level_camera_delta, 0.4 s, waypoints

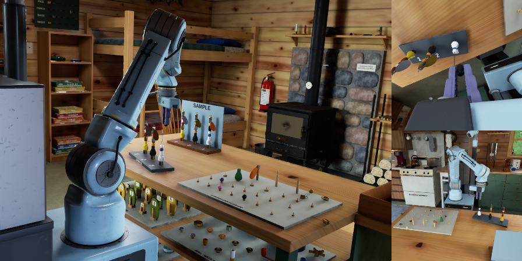R -95 251 1449, 0 100 -1, 45 -1 -89, 13. Base. Camera 432, 1 19 98, 100 -6 0

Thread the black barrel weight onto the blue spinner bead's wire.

R488500508501500499497 B500499500
